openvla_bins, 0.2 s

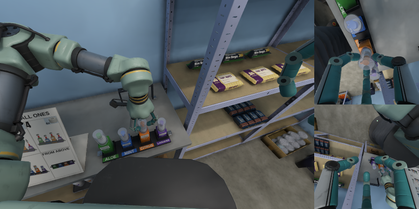R 227 -4 177, 0 65 76, -100 4 -3, 45, tips 0 -31 147, 26 15 146, -26 15 146. L -60 75 506, -2 64 77, -46 -69 56, 33, tips 0 24 145, 22 -13 145, -20 -12 145. Base. Camera 1446, 0 -65 -76

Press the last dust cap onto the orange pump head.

128 128 128 128 128 128 81 128 128 128 128 128 128 128 128 128 128 126 126 128 128 128 34 128 144 137 147 117 142 110 118 141 128 128 128
